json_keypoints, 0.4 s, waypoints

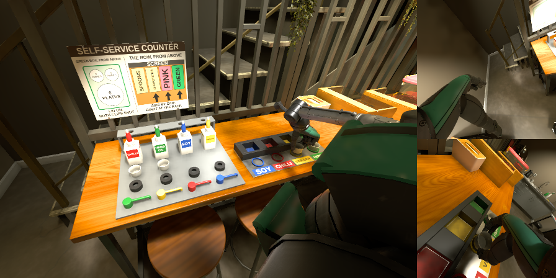R 217 -760 48, 0 0 -100, -37 -93 0, 35, tips 16 21 124, 24 72 125, 7 71 125, -11 43 56, -22 42 51. L 325 375 537, 0 0 -100, -100 0 0, 96, tips 15 12 123, 21 -106 124, 4 -106 125, -13 -107 122, -28 -104 102. Base. Head -45 36. Camera 67 -62 525, 57 -57 -59, -71 -71 1
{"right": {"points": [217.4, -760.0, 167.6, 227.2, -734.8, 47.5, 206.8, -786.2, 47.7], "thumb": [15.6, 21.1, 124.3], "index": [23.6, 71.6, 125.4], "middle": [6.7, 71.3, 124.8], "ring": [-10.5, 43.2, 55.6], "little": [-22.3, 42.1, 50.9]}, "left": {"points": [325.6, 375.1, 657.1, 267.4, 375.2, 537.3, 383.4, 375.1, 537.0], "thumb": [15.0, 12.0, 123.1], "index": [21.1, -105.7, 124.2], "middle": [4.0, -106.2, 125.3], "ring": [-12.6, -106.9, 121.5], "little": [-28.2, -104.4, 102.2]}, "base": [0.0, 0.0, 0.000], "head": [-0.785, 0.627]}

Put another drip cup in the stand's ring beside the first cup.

{"right": {"points": [217.9, -760.1, 153.6, 224.5, -741.2, 33.5, 209.5, -779.8, 33.7], "thumb": [16.7, 32.3, 122.3], "index": [22.8, 65.3, 124.3], "middle": [6.6, 66.0, 123.2], "ring": [-10.7, 43.4, 55.2], "little": [-21.9, 42.1, 51.1]}, "left": {"points": [326.0, 375.3, 656.9, 268.0, 375.3, 537.0, 384.0, 375.3, 536.9]}, "base": [0.1, 0.1, 0.000]}
